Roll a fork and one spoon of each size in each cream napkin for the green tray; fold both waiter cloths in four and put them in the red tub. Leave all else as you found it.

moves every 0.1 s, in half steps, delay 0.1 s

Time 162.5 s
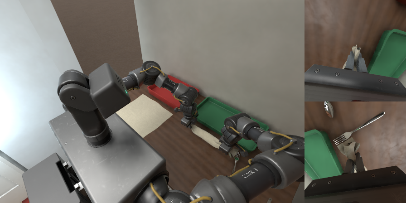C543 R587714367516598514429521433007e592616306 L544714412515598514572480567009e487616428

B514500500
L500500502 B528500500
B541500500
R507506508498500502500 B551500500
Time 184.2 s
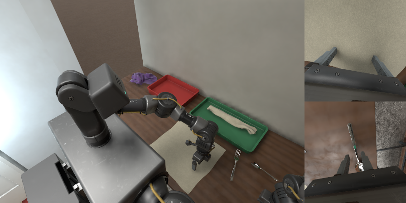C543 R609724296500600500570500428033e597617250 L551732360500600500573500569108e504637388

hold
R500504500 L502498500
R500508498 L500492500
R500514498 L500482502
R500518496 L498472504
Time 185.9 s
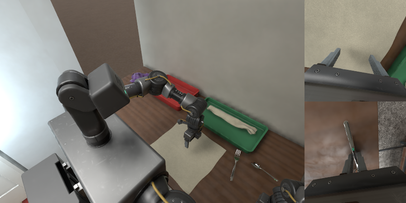C543 R609731295500600500569500428013e597621251 L541716388500600500573500568088e494622417

L463486601500500500495
R498500500500500500497 L465490599502500500500
L467494597502500498495
R500500498 L467496595502500498500e450486550
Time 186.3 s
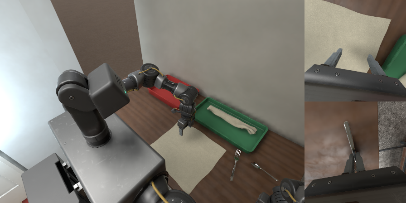C543 R609731295500600500569500428007e597621251 L534713406500600500573500568078e484619430

L467498595502500498495e449486546
R500500500500500500497 L469500593e457486537
L471502590502500498495
L474500584
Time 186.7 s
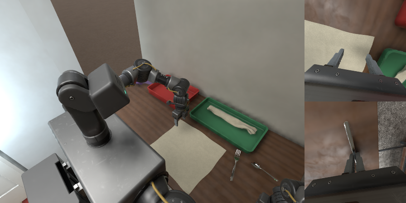C543 R609731295500600500569500428007e597621251 L528713424501600501573499568068e475617438

L477500566502500498495
L483498545
L492500523502500500495
hold
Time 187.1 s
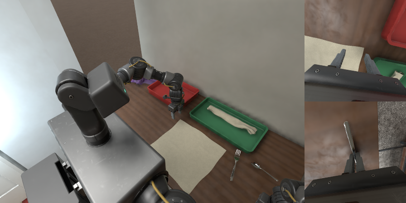C543 R609731295500600500569500428007e597621251 L524713437502600501573497568058e468616443

L500500500500500500495
hold
L500500500500500500495
hold
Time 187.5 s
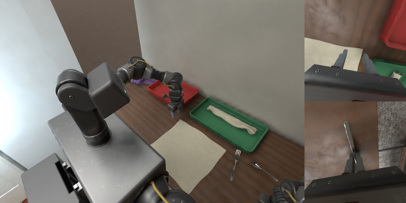C543 R609731295500600500569500428007e597621251 L524713438502600502573497568048e468616443

L500500500500500500495
hold
L500498500500500500497
R500496500
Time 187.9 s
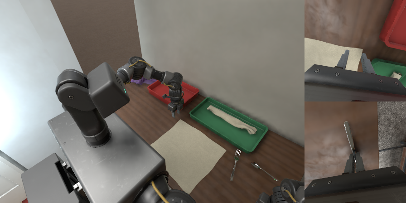C543 R609731295500600500569500428007e597621251 L524713438502600502573497568038e468616443

R498488500
R498476502 L500500500
R496464504
R495456508
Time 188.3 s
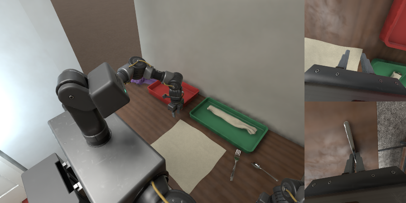C543 R609729295500600500569500428007e597620250 L524713438502600502573497568035e468616443

R493452511500502500500
R485458519500508500500
R476468532500514500500
R464480553500522500500
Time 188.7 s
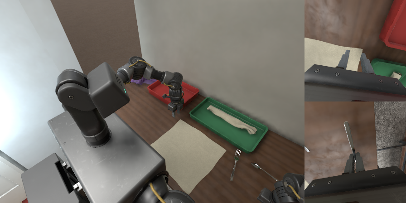C543 R608721297500600500568500426007e597615249 L524713438502600502573497568035e468616443

R455490570500530500500
R450498580500536500500
R446500582500540500500e508506576
R446500582500540502500
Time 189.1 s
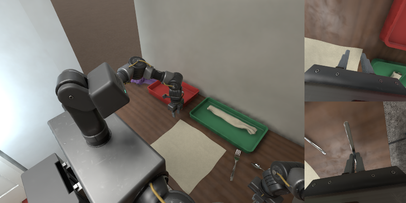C543 R600719309501600500554500416007e598616257 L524713438502600502573497568035e468616443

R444500582500538502500
R446502582500538500500
R446502582500538500500
R446502582500540500500
